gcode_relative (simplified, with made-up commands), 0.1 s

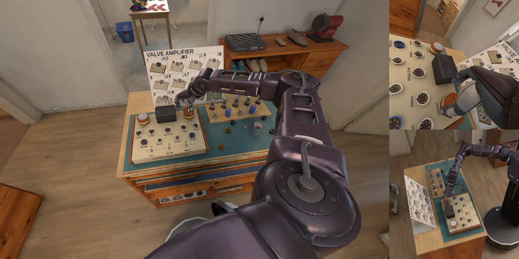R 532 -278 140, -5 4 -100, 95 32 -4, 56, tips 13 5 105, 20 74 106, 5 74 105, -8 34 55, -18 32 50. Base. Head -35 53. Camera 112 -46 614, 50 -34 -80, -57 -82 0

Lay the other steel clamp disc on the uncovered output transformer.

G91 G1 X-12.5 Y-19.3 Z-0.5 A-0.2 B-0.4 C-3.6 S56.3
